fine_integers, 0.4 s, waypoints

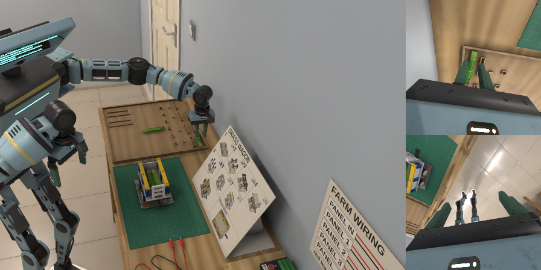R 458 -196 330, 0 0 -100, 0 -100 0, 110. L 592 501 72, 0 0 -100, -78 -62 0, 24. Base. Camera 1216 -944 1220, -32 74 -59, 91 42 5
45827,-19551,33014,-31394,16,-28,11000,59171,50129,7155,-28314,13604,-21,2436,0,0,0

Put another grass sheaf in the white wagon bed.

45832,-19565,33037,-31396,15,-28,11000,59319,50146,2406,-28227,13863,-19,2436,-1,1,0
